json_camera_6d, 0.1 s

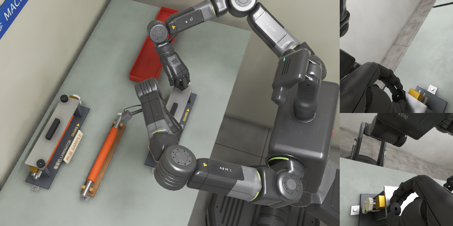R 33 -116 1640, -1 52 85, 63 67 -40, 19, tips 16 31 124, 23 63 124, 6 66 125, -10 40 64, -21 39 58. L -16 109 1503, -2 52 85, -63 -67 40, 19, tips 16 -30 123, 24 -63 125, 6 -65 124, -10 -40 64, -21 -39 58. Base. Camera 1456, 1 -52 -85
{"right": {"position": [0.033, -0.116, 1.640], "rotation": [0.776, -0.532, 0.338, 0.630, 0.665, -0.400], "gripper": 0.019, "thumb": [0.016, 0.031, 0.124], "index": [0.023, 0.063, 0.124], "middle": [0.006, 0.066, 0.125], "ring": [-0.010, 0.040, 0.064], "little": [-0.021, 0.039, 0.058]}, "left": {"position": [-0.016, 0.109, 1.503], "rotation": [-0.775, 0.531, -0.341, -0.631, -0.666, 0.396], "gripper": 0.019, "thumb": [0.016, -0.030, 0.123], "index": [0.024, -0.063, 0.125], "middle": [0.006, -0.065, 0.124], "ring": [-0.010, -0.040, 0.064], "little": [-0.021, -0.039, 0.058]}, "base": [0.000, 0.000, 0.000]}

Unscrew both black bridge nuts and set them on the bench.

{"right": {"position": [0.031, -0.116, 1.640], "rotation": [0.389, -0.787, 0.479, 0.921, 0.337, -0.195], "gripper": 0.004, "thumb": [0.016, 0.049, 0.118], "index": [0.022, 0.053, 0.122], "middle": [0.006, 0.053, 0.120], "ring": [-0.010, 0.040, 0.061], "little": [-0.020, 0.039, 0.056]}, "left": {"position": [-0.015, 0.109, 1.502], "rotation": [-0.396, 0.783, -0.480, -0.918, -0.345, 0.196], "gripper": 0.003, "thumb": [0.020, -0.068, 0.104], "index": [0.020, -0.044, 0.117], "middle": [0.005, -0.046, 0.115], "ring": [-0.010, -0.040, 0.061], "little": [-0.020, -0.039, 0.057]}, "base": [0.000, 0.000, 0.000]}
